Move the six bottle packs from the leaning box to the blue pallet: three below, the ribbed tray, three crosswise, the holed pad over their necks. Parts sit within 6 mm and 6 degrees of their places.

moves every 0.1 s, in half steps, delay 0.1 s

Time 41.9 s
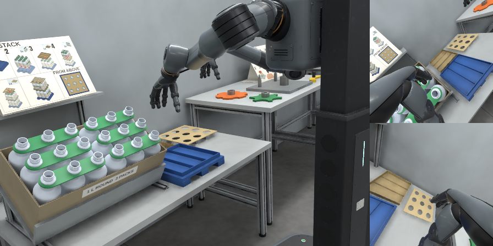C516 R527562667500600500444500583096t517487622i529606624m506607625r482607621e620554629 L479569557500600500556500417096t517513622i529394623m506393625r482393621e530502457

hold
B500500497
B498500491
B497500481
B495500470
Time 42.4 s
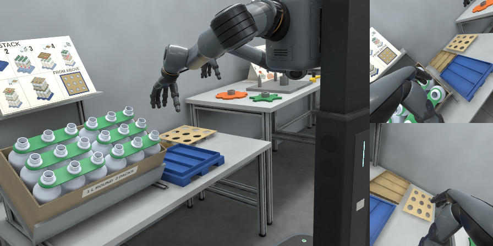C516 R529563668500600500445500584096t517487622i529606624m506607625r482607621e621554629 L480569558500600500555500416096t517513622i529394623m506393625r482393621e530502457

R504500502 L501498502 B494500461
L503500503 B493500454
B491500446
B490501439
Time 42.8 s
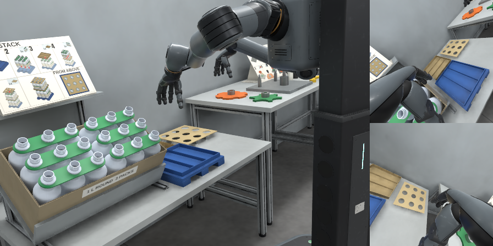C516 R547563675500600500456500590096t517487622i529606624m506607625r482607621e632554625 L484569573500600500544500410096t517513622i529394623m506393625r482393621e522502465

R503498500 B489501434
L501498502 B489501429
B488501425
B487501422
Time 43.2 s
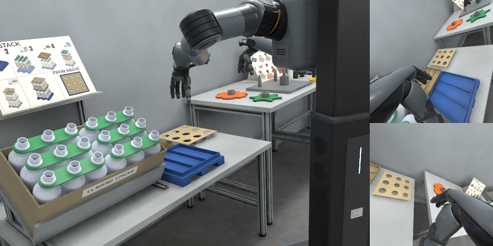C516 R578562682500600500475500597096t517487622i529606624m506607625r482607621e650554616 L496569595500600500525500403096t517513622i529394623m506393625r482393621e511502480

B487501420
B487501419
B487501419
B487501421
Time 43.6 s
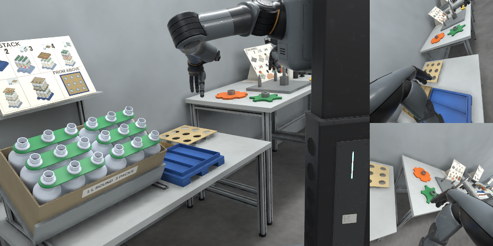C516 R616563681499600500499500600096t517487622i529606623m506607625r482607621e670554600 L515569617500600500501500400096t517513622i529394623m506393625r482393621e501502502

B487501424
B488501428
B489501432
B490501439
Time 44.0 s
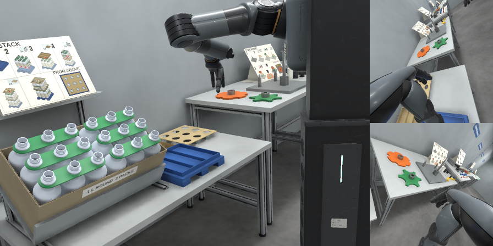C516 R650562672499600500522500597096t517487622i529606624m506607625r482607621e684554580 L537569633500600500478500403096t517513622i529394623m506393625r482393621e497502525

B491501446
L499500498 B492501453
R497500500 B494501460
B495501469
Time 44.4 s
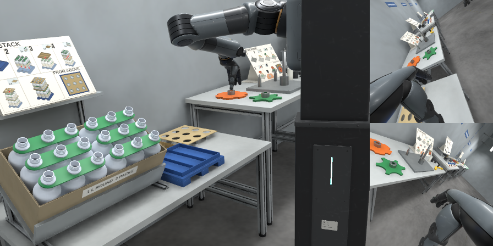C516 R672563661499600500538500593096t517487622i529606624m506607625r482607621e692554564 L554569640500600500462500407096t517513622i529394623m506393625r482393621e498502541

R498500501 L498500501 B496500478
R498500501 B498500487
L496500498 B499500497
R498500501 B494500508
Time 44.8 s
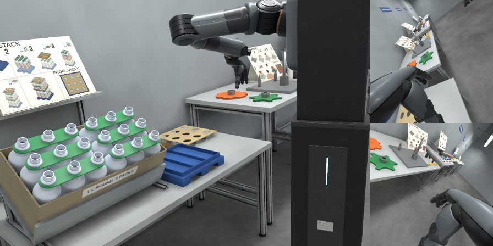C516 R680562656499600500543500590096t517487622i529606624m506607625r482607621e694554557 L561569642500600500457500410096t517513622i529394623m506393625r482393621e499502548

L500500500 B486500520
R495496497 L497498497 B477500534
L493498492 B468499547
B460498558
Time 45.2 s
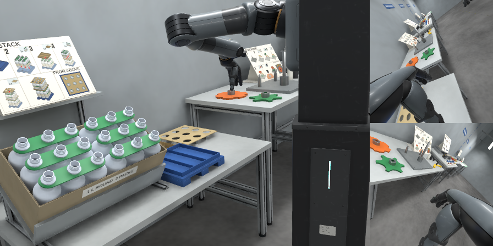C516 R664563653499600500535501594096t517487622i529606623m506607625r482607621e686554555 L546569629500600500465500406096t517513622i529394623m506393625r482393621e494502529

R495496494 B455497565
L499498496 B450497571
B447496575
B444496577
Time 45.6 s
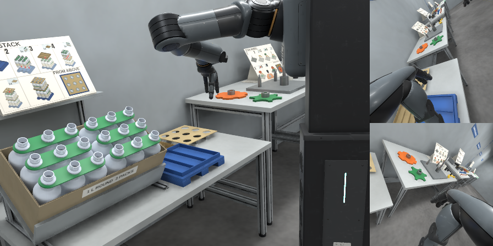C516 R632563642500600500518500598096t517487622i529606623m506607625r482607621e674554551 L521569597500600500482500402096t517513622i529394623m506393625r482393621e488501496

R500498497 B444496578
B445496576
B448496572
B452496565
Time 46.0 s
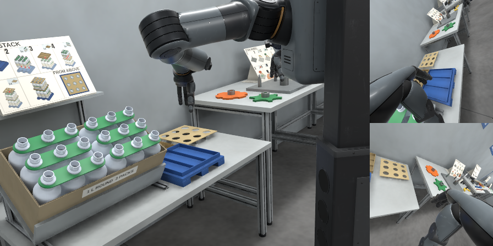C516 R594562619500600500495500600096t517487622i529606623m506607625r482607621e657554541 L497569549500600500505500400096t517513622i529394623m506393625r482393621e489501444

R504502505 B457497557
B464497547
R504502505 L502500506 B472498536
B480499525
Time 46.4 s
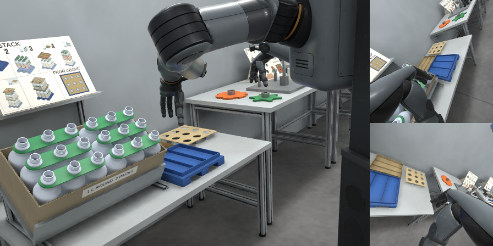C516 R571562597500600500478500597096t517487622i529606623m506607625r482607621e645554530 L487569512500600501522501403096t517513622i529394623m506393625r482393621e498502404

R502504506 B489499511
R504504507 L502502509 B498499506
B509499512
B520499526
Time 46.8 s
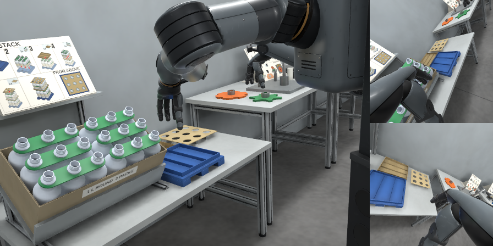C516 R568562592500600500474500597096t517487622i529606623m506607625r482607621e643554526 L486569505500600501526501403096t517513622i529394623m506393625r482393621e501502393

R495504504 L496502501 B530500543
B538501558
R493502501 B545502567
B551503573
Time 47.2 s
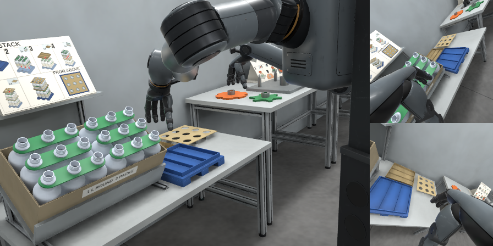C516 R541562601499600500461500592096t517487622i529606623m506607625r482607621e625554547 L474569502500600500539500408096t517513622i529394623m506393625r482393621e505502394

B555504578
L497502500 B557505580
L497502500 B556505577
B553504572
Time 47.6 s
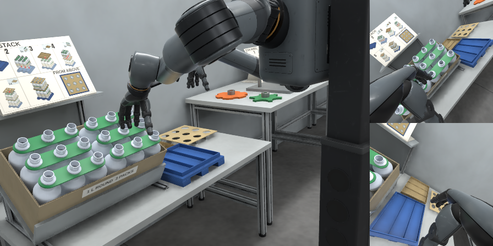C516 R504563605500600499443500582096t517487622i529606623m506607625r482607621e602554566 L458569494500600500557500418096t517513622i529394623m506393625r482393621e510502395

B550504566
B543503557
B534503545
B525502532
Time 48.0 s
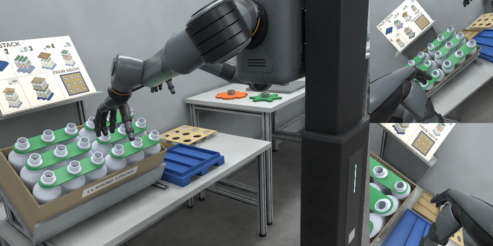C516 R469563602500600499428500570096t517487622i529606623m506607625r482607621e571554582 L444569484500600500572500430096t517513622i529394623m506393625r482393621e515502396

R506496498 L504498499 B515501517
R508496501 L506496500
hold
hold
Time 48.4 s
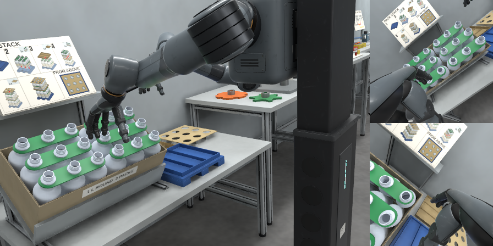C516 R460563600500600500425500566096t517487622i529606623m506607625r482607621e560554587 L441569482500600500575500434096t517513622i529394623m506393625r482393621e516502397

L500500500
hold
hold
R500500500
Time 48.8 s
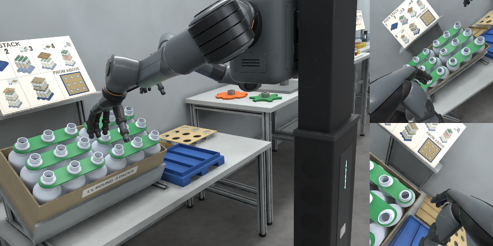C516 R461563600500600500425500566096t517487622i529606623m506607625r482607621e560554587 L441569482500600500575500434096t517513622i529394623m506393625r482393621e516502397

hold
hold
hold
R500502500 L500502500
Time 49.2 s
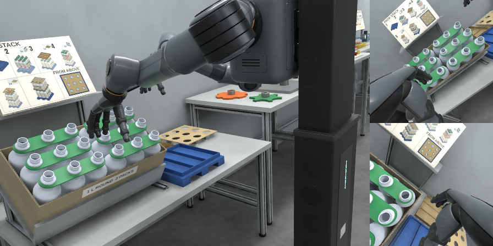C516 R461562600500600500425500566096t517487622i529606623m506607625r482607621e560554586 L442569482500600500575500434096t517513622i529394623m506393625r482393621e516502397

R500514500e500512500 L500512500e500512500
R500530500e500530500 L500528500e500530500
R501542502e500542500 L500542500e500542500
R500546500e502544499 L498548501e498544501
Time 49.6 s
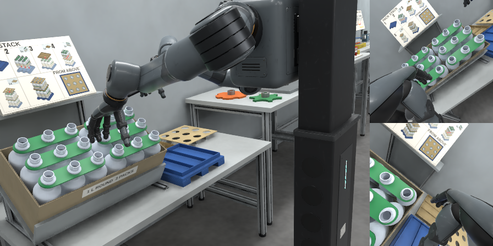C516 R461567600500600500425500566096t517487622i529606623m506607625r482607621e560557586 L442574482500600500575500434096t517513622i529394623m506393625r482393621e516505397

R500546500e502542499 L500548500e498544501
R500538500e500540500 L500538500e500540500
R500524500e496530501 L500522500e502530499
hold
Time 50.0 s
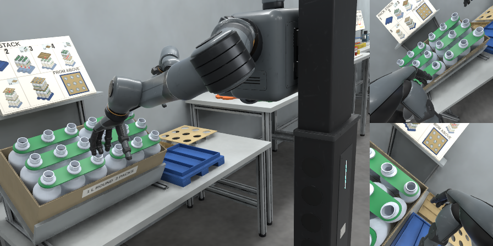C516 R461577600500600500425500566096t517487622i529606623m506607625r482607621e561566586 L441583482500600500575500434096t517513622i529394623m506393625r482393621e516514397

hold
hold
hold
hold
R489476478503500503500t500504501i500496501m500495500r500495500e489486515 L486474499e501516502
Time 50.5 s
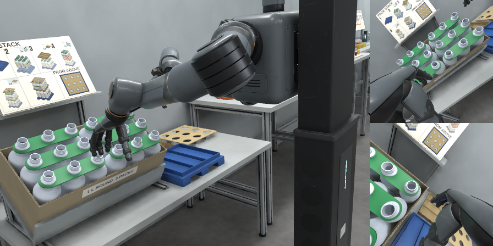C516 R461577600500600500425500566096t517487622i529606623m506607625r482607621e560568586 L441583482500600500575500434096t517513622i529394623m506393625r482393621e516516397

R476450454505500506500t500510502i499490501m500489500r501490500e475466529 L472444498e500536503
R458434430511500512500t500510501i499489501m500488500r501488500e459444538 L459418493e491556508
R441430416517502517500t500512500i499489500m500488500r501489500e445424537 L450402488e476564515
R421442412523502523500t500506501i500498501m500499500r500495500e436412527 L447392482e462538517
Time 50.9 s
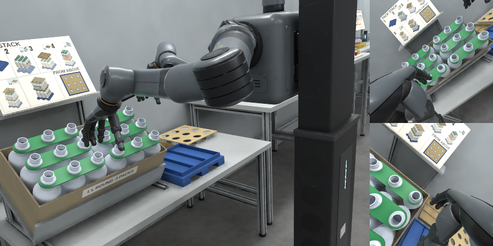C516 R455568591494600504425493566084t517496624i528596625m506597625r483597621e555561592 L436572481500600500575500434096t517513622i529394623m506393625r482393621e515523398

R408466418526502530500t500519501i499491501m500496500r500496500e435420501 L448388477
R400498433530500535500t500502500i500500499m500499500e444450469 L449388472
R401524451532500536500t500513500i500493500m500495500r500498500e453476449 L454386468
R425542475521500527500t500494499i500503499m500498500 L460392460
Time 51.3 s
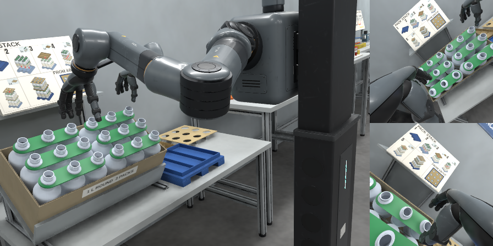C516 R435560574475594524431465563063t517510625i527588626m506592625r483591621e541545592 L425548476500600501575500434096t517513622i529394623m506393625r482393621e506526401

R453546498510498515500i500501500 L466400455
R480530507 L477422462
R495512504 L486444472
L495472485
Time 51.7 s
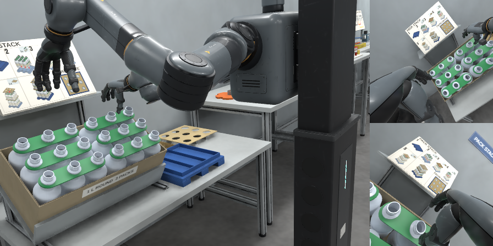C516 R423567572464587534436450558068t517506624i527590625m506590625r484590621e537544585 L417527467500600501575501433096t517513622i529394623m506393625r482393621e498522403

Ri500499500 L499492496
hold
hold
hold
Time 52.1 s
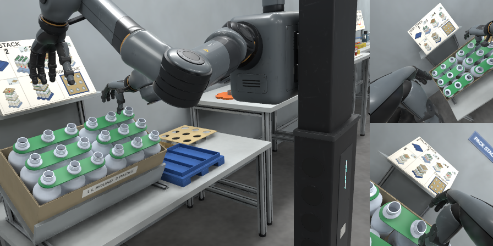C516 R423568572463587534436450558068t517505624i527589625m506590625r484590621e537544585 L417523465500600501575500433096t517513622i529394623m506393625r482393621e497521404

hold
hold
R501500502
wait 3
R494528505
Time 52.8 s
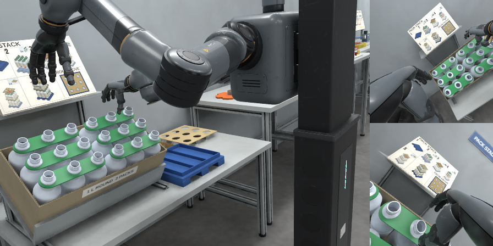C516 R423568572463587534436450558068t517505624i527589625m506590625r484590621e537545585 L417523465500600500575500434096t517513622i529394623m506393625r482393621e497521404

R486554512
R482562519498498501500
R479554518t500502500i500498500m500497500r500497500
R482542516t500505500i500496500m500495500r500495500e491492492
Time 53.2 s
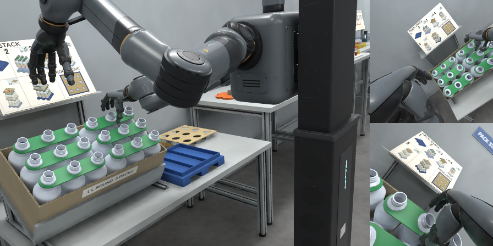C516 R420580575463587533435450558068t517505624i527589625m506589625r484589621e537547582 L417524465500600500575500434096t517513622i529394623m506393625r482393621e497521404

R488528513501500502500m500495500e489482499
R494516508t500504500i500496500m500495500r500495500e494488500
R497508503t500504500i500496500m500495500r500495500
R500502500t500504500i500496500m500495500r500495500
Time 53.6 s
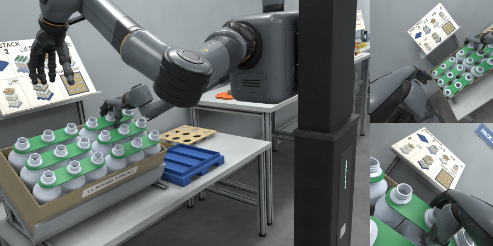C516 R418584577462586533436450558058t517509624i527584625m506583625r484584621e536545581 L417523465500600500575500434096t517513622i529394623m506393625r482393621e497520404

Rt500504500i500495500m500495500r500495500
Rt500499500i500495500m500495500r500495500
Ri500495500m500495500r500501500
Ri500495500m500495500r500501500
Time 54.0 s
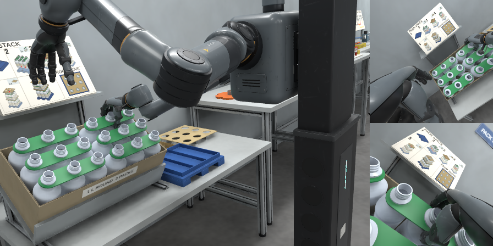C516 R418584577462586533436450558051t517511624i526579625m506577625r484580621e536545581 L417524465500600500575500434096t517513622i529394623m506393625r482393621e497520404

R502494499i500499500m500495500
R514468488t500505500i500498500m500500499r500499500
R526434478t500512499i500496499m500500499
R539400466t501518498i499492499m500498499r500498500
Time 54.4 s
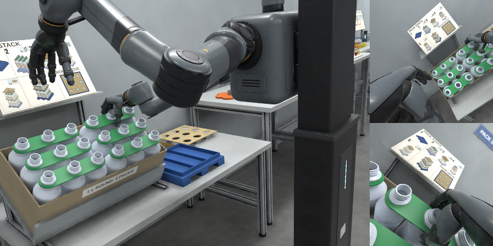C516 R419580575462586533436450558049t517510624i526577625m506575625r484580621e536544582 L416524465500600500575500434096t517513622i529394623m506393625r482393621e497520404

R547380459m500496499r500498500e502476533
R550374457t501516498i499489498m500493499e495468525
R548376458i499488498r500497499e492470512
R539398466e490472504
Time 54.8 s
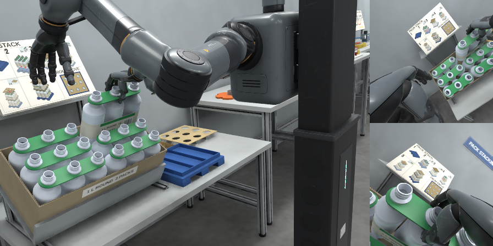C516 R429554567461586533436449558042t517516623i526575624m506572624r485579621e537540589 L417523465500600500575500434096t517513622i529394623m506393625r482393621e497521404

R529428475500500497500t501514498i499489498m500496499r500498500
R514462488
R503488495
R500498500t502514499i499490499r500498500
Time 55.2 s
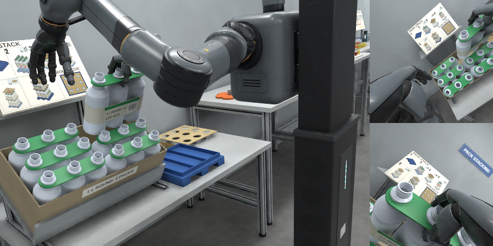C516 R434542563463587533435450558038t516517623i526573624m506570624r485577621e535536590 L417523465500600500575500434096t517513622i529394623m506393625r482393621e497520404

hold
R504498505
R516494528502496499500
R532488555500490497500
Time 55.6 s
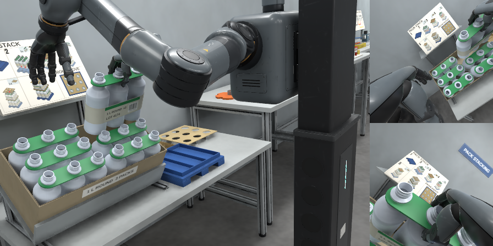C516 R435541564463587533435450557038t516517623i526574625m506570624r485577621e535536590 L417524465500600500575500434096t517513622i529394623m506393625r482393621e497520404

R548484586500486494500e563512578
R561482606499482493500e580506589
R566480615501480492500e596502589
R566480612501480492500e602500578
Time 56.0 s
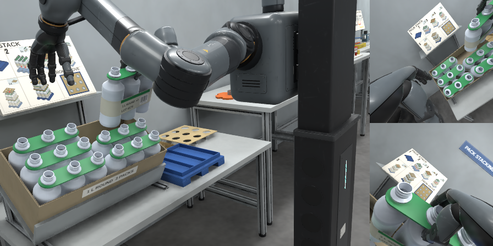C516 R445538583463588528426453549038t517517623i526574625m506570624r485577621e548538605 L417524465500600500575500434096t517513622i529394623m506393625r482393621e497521404

R568486608501476492500e610496569
R570496608501470489500
R573508609502462485500
R578520605503454482500
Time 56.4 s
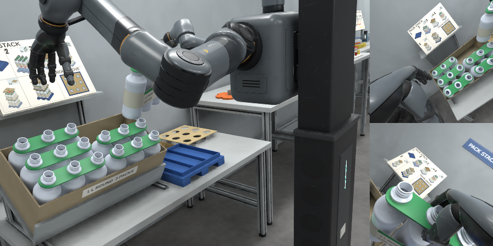C516 R461537608465591522415459532038t517517623i526574625m506570624r485577621e573537621 L417524465500600501575500434096t517513622i529394623m506393625r482393621e497521404

R577534592503450482500
R574542579503446482500e607452516
R569546573503444482500
R567550571503444482500
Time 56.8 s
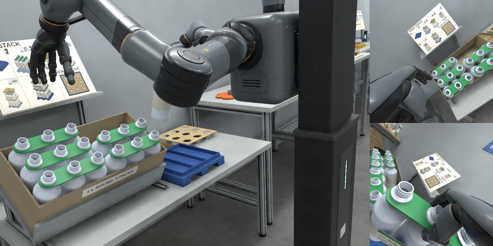C516 R478545627471595512404471495038t517517623i526574625m506570624r485577621e599530627 L417523465500600500575500434096t517513622i529394623m506393625r482393621e497521404

R564562564501446480500
R560576557500446482500
R551596543501446483500
R540612531501450483500
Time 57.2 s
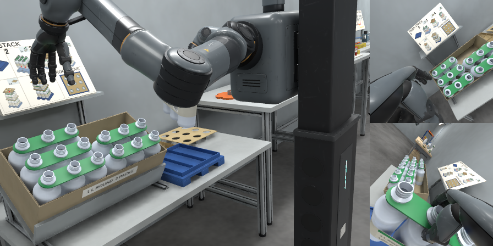C516 R492560640480598504412483456038t517517623i526574625m506570624r485577621e606526627 L417523465500600500575500434096t517513622i529394623m506393625r482393621e497521404

R530622519502458485500t503514498m500498500r500498499
R521616509502466487500
R514592501501478492500
R507566499502488496500
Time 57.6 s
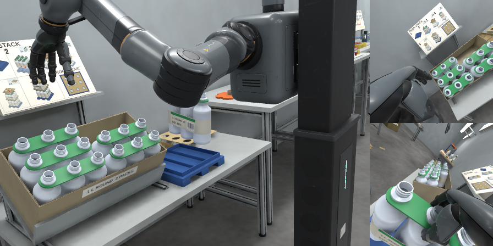C516 R498585644489599500427492432038t518517623i526574625m506570624r485576620e599534626 L417523465500600500575500434096t517513622i529394623m506393625r482393621e497521404

R506550500503494497500
R503540500
R500522500500500500500
hold
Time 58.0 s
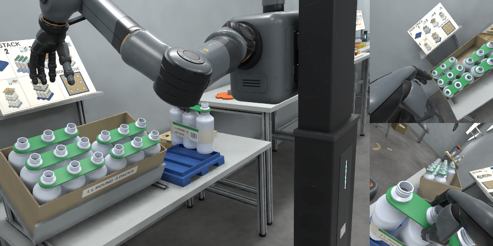C516 R499596643490600501430494429038t518517623i526574625m506570624r485576620e597539624 L417523465500600500575500434096t517513622i529394623m506393625r482393621e497521404

Rt500514498
hold
hold
hold
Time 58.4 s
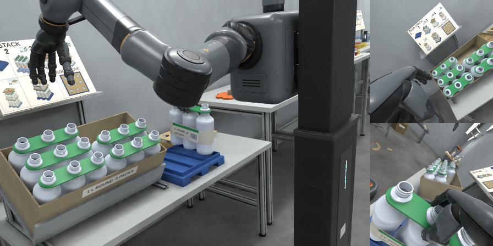C516 R499596643490600501430494429038t517518623i526574625m506570624r485576620e596539624 L417523465500600500575500434096t517513622i529394623m506393625r482393621e497520404

R498504501499498498500
R496512501496496498500
R496524501
R500530500
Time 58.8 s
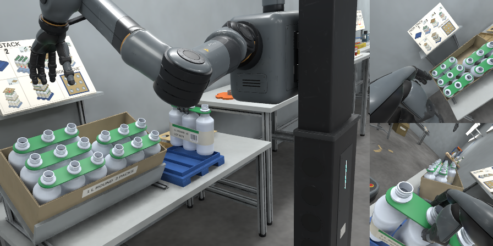C516 R498599644491600498431493428038t517518623i526574625m506570624r485576620e594540623 L417523465500600500575500434096t517513622i529394623m506393625r482393621e497520404

R507522496
R509508492 L502498499
R500504500497500497500
R489510509493500492500
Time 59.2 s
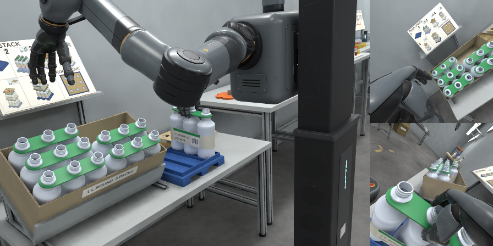C516 R500603643492600498431493428038t517518623i526574625m506570624r485576620e595542623 L417523465500600500575500434096t517513622i529394623m506393625r482393621e497520404

R483514514493500492500
R483514514495500494500
R491508508
hold
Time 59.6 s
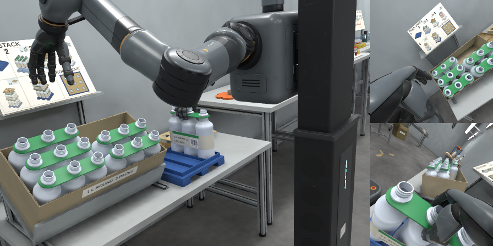C516 R496606646497600493431493428038t517518623i526574625m506570624r485576620e585542622 L416523465500600500575500434096t517513622i529394623m506393625r482393621e497520404

hold
hold
R498500501499500498500t501510499i500492499r500499500
Rt500503500i500497500m500499500
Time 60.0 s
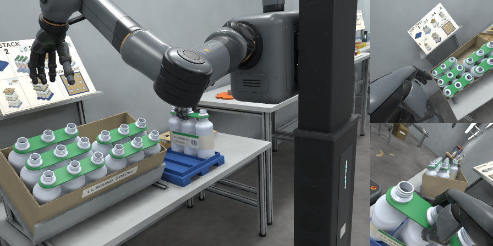C516 R497606646497600494431493428038t517518623i526574625m506570624r485576620e585542622 L417523465500600500575500434096t517513622i529394623m506393625r482393621e497520404

R500500500t500499500i500501500m500501500r500501500
Rt500499500i500501500m500502500
Rt500499500i500502500m500503500r500503500
Rt500499500i500502500m500503500r500503500
Rt500495500i501506500m500507500r499506500
